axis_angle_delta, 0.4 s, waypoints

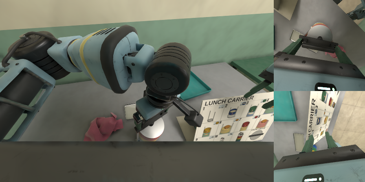R 319 -400 319, 0 0 -100, -83 -55 0, 40. L 283 -56 261, 0 0 -100, -53 85 0, 110. Base. Head 0 52. Camera 154 0 572, 62 0 -78, 0 -100 0

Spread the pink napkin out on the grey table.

left position: 0.0 0.0 6.8; rotation: -0.90 -0.38 0.23 0.1
base: 0.0 0.0 0.0
head: -0.1 0.0
